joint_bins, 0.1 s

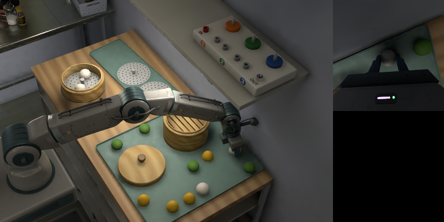R joints 14 73 -12 42 15 53 -7, 782 -235 23, 22 -6 -97, -30 -95 -1, 41. Torso joints 537. Base. Camera -55 -1014 1442, 37 56 -74, 85 -53 2

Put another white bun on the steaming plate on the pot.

128 123 128 132 128 129 128 93 128 128 128 128
